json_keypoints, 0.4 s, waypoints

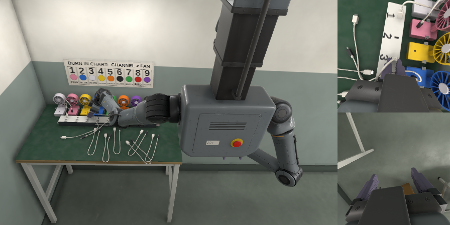R 219 -234 26, 0 0 -100, 0 -100 0, 94. L 559 679 69, 3 52 -85, 100 -4 1, 15. Base. Camera -706 292 1133, 77 -9 -63, -6 -100 7
{"right": {"points": [219.0, -234.2, 146.1, 219.2, -177.1, 26.1, 219.2, -291.1, 26.0]}, "left": {"points": [555.5, 616.3, 171.0, 576.1, 678.3, 68.8, 541.4, 679.8, 68.7]}, "base": [0.0, 0.0, 0.000]}

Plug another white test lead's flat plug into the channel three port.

{"right": {"points": [218.8, -234.8, 146.3, 219.0, -177.7, 26.4, 218.9, -291.7, 26.3]}, "left": {"points": [555.2, 615.9, 163.6, 568.4, 677.8, 61.2, 548.4, 678.7, 61.1]}, "base": [-0.1, -0.1, 0.000]}
